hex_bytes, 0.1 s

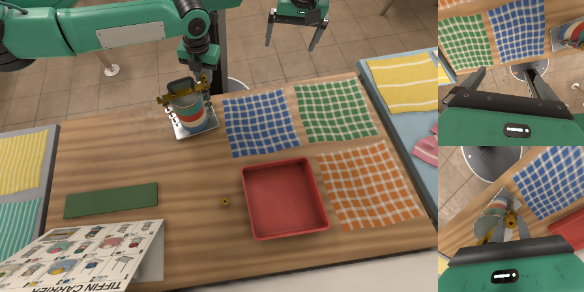R -82 518 434, 0 100 0, 96 0 -29, 28. L 171 433 470, -1 100 0, -98 -1 22, 110. Base. Camera 763, -6 93 36, 100 6 0

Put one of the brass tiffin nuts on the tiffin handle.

7FF80080E800800800CAA800800800800800800000800800800
